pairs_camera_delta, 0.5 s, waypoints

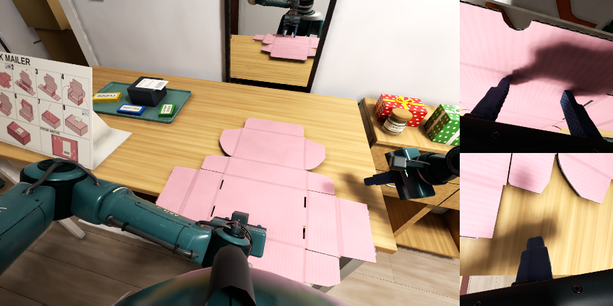R 378 76 577, -31 30 90, -13 -95 27, 0. L 30 178 524, 17 13 98, -97 -17 19, 70. Base. Head 0 45. Camera 1311, 0 -71 -71

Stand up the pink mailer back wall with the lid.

R: position x=-18 y=-33 z=+26 rotation rx=-10.0 ry=-5.0 rz=+44.9 | L: position x=+0 y=+7 z=+7 rotation rx=-0.2 ry=+0.0 rz=+0.0 grip=+1 | head pan=+0.1 tilt=+0.0
